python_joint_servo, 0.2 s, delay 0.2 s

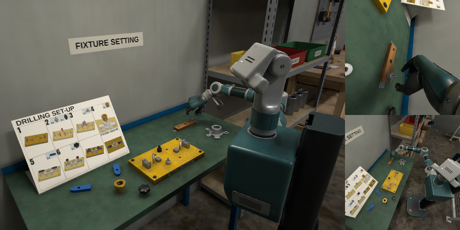R joints 58 87 -59 79 114 -45 -83, 554 -548 76, 45 -33 -83, 61 79 1, 24, tips 14 19 124, 15 74 126, 6 43 74, -10 40 66, -22 39 60. Torso joints 620. Base. Camera -58 656 678, 48 -77 -42, -85 -53 0
arm.servo_j([1.009, 1.511, -1.037, 1.377, 1.995, -0.777, -1.451])
arm.gripper.move(0.024)
arm.move_thumb(0.014, 0.019, 0.124)
arm.move_index(0.015, 0.074, 0.126)
arm.move_middle(0.006, 0.043, 0.074)
arm.move_ring(-0.010, 0.040, 0.066)
arm.move_little(-0.022, 0.039, 0.060)
torso.move(0.620)
base.move(0.000, 0.000, 0.000)

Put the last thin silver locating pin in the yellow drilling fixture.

arm.servo_j([0.955, 1.514, -1.062, 1.377, 2.050, -0.710, -1.494])
arm.gripper.move(0.021)
arm.move_thumb(0.015, 0.022, 0.124)
arm.move_index(0.015, 0.071, 0.126)
arm.move_ring(-0.010, 0.041, 0.066)
arm.move_little(-0.021, 0.039, 0.060)
